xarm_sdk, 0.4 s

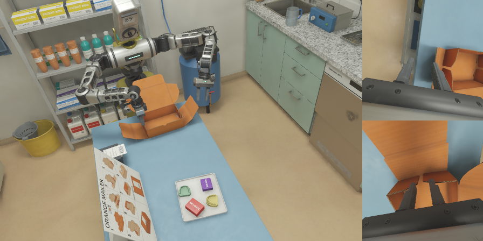R 455 -101 76, -1 0 -100, -100 5 1, 28. L 501 269 123, 31 -32 -89, -15 -94 29, 40. Base. Camera 1748 -256 1165, -72 22 -66, 38 92 -11
right.set_servo_cartesian([455.4, -100.9, 76.5, 179.7, 0.0, -93.1])
right.set_gripper_position(218)
left.set_servo_cartesian([500.8, 269.2, 123.3, 162.0, -20.2, -2.8])
left.set_gripper_position(306)
base.move(0.0, 0.0, 0.0)

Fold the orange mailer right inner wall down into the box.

right.set_servo_cartesian([457.3, -101.6, 65.4, 179.8, -0.1, -93.2])
right.set_gripper_position(225)
left.set_servo_cartesian([509.7, 267.3, 81.2, 155.4, -30.8, -2.5])
